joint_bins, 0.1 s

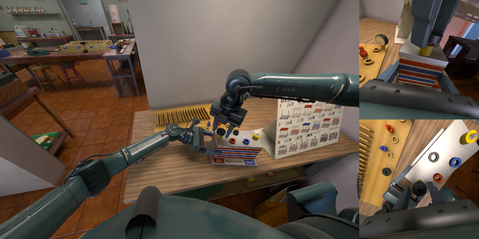R joints 104 61 -105 118 -85 84 106, 397 -252 142, 0 0 -100, -77 -64 0, 45. L joints 53 -3 -76 62 -58 45 -80, 397 -251 60, -27 -92 -29, -96 28 0, 88. Torso joints 418. Base. Camera 111 -18 503, 73 -16 -67, -21 -98 0

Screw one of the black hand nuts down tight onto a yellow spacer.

125 128 131 127 127 129 85 104 128 128 128 128 128 128 128 183 128 128 128 128
